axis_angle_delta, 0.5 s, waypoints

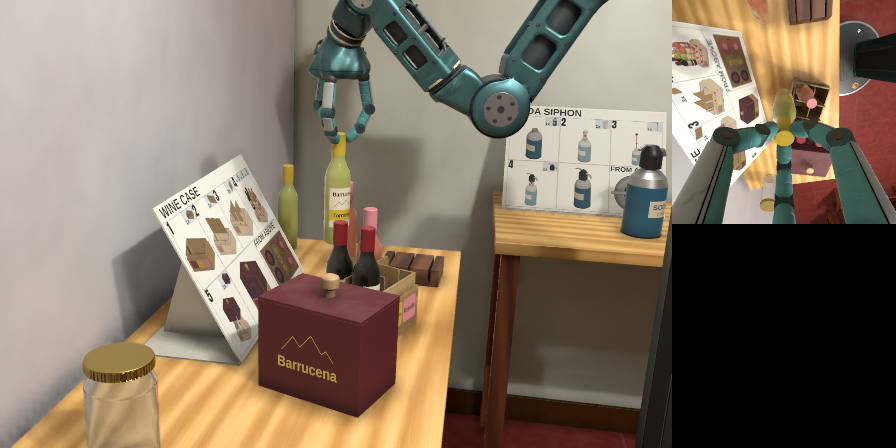R 495 2 323, -1 0 -100, -76 65 0, 17, tips 0 -16 151, 15 8 152, -15 9 151. Base. Camera 260 1240 537, 18 -94 -28, -98 -19 2

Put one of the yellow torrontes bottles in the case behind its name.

position: -3.1 5.3 0.6; rotation: 0.03 -0.01 1.00 18.3; gripper: 0.2; thumb: 0.0 2.0 -1.1; index: -2.6 -1.3 -1.7; middle: 2.5 -1.1 -1.6
base: 0.0 0.0 0.0
